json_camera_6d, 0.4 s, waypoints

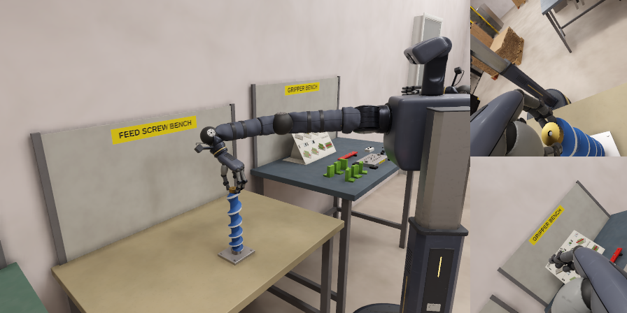R 853 -322 1544, -99 6 15, 12 -32 94, 96, tips 15 -12 123, 21 106 124, 4 106 125, -13 107 122, -28 104 102. L -8 121 1211, 4 96 26, -88 -10 47, 27, tips 15 -26 124, 24 -68 125, 6 -68 125, -10 -40 64, -21 -40 58. Camera 731, -4 -96 -27
{"right": {"position": [0.853, -0.322, 1.544], "rotation": [-0.103, -0.946, -0.306, 0.123, -0.318, 0.940], "gripper": 0.096, "thumb": [0.015, -0.012, 0.123], "index": [0.021, 0.106, 0.124], "middle": [0.004, 0.106, 0.125], "ring": [-0.013, 0.107, 0.122], "little": [-0.028, 0.104, 0.102]}, "left": {"position": [-0.008, 0.121, 1.211], "rotation": [-0.482, 0.249, -0.840, -0.875, -0.096, 0.474], "gripper": 0.027, "thumb": [0.015, -0.026, 0.124], "index": [0.024, -0.068, 0.125], "middle": [0.006, -0.068, 0.125], "ring": [-0.010, -0.040, 0.064], "little": [-0.021, -0.040, 0.058]}}

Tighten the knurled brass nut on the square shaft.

{"right": {"position": [0.854, -0.322, 1.544], "rotation": [-0.103, -0.947, -0.306, 0.123, -0.317, 0.940], "gripper": 0.096, "thumb": [0.015, -0.012, 0.123], "index": [0.021, 0.106, 0.124], "middle": [0.004, 0.106, 0.125], "ring": [-0.013, 0.107, 0.122], "little": [-0.028, 0.104, 0.102]}, "left": {"position": [-0.008, 0.120, 1.211], "rotation": [-0.923, 0.136, -0.360, -0.383, -0.235, 0.893], "gripper": 0.011, "thumb": [0.017, -0.044, 0.119], "index": [0.022, -0.057, 0.123], "middle": [0.005, -0.059, 0.121], "ring": [-0.010, -0.040, 0.060], "little": [-0.021, -0.040, 0.055]}}
